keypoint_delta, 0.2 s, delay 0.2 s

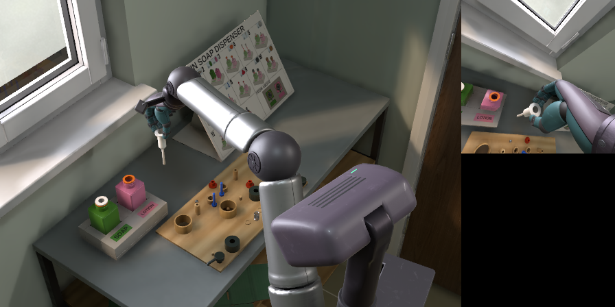R -188 1093 1303, 1 100 0, -58 0 82, 24, tips 15 26 124, 24 66 125, 6 64 125, -10 43 56, -22 42 51. Base. Camera 1354, -1 67 74, 100 1 0

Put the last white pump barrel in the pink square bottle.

R416488463491499514505499487t501511497i499494498m500495499r500500500l500500500
